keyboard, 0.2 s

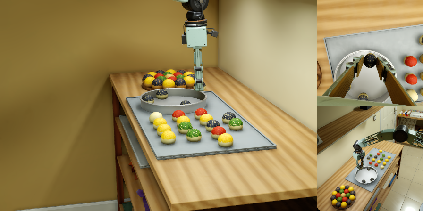R 156 525 2130, 5 100 1, -8 1 -100, 44. Base. Camera 630, -1 28 96, 100 2 0

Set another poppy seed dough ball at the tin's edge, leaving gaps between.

> a2 f2 w7 x1
